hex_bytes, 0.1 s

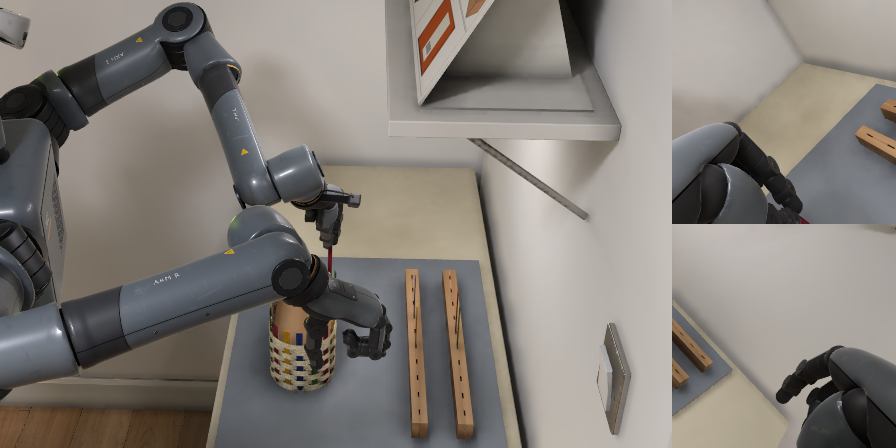R 22 829 984, 0 100 0, 99 0 17, 45, tips 17 5 123, 27 88 125, 6 44 74, -13 40 67. L -7 952 1437, 3 100 3, -24 4 -97, 0, tips 16 -41 123, 24 -51 124, 6 -44 64, -13 -42 57. Base. Camera 1134, 0 54 84, 100 0 0

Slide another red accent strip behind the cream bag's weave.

80080080080080080088A8008008008008008008008008008008008007FF7FF8A2800800800FF57E683380D8007C081A80080D80080080080D800800800
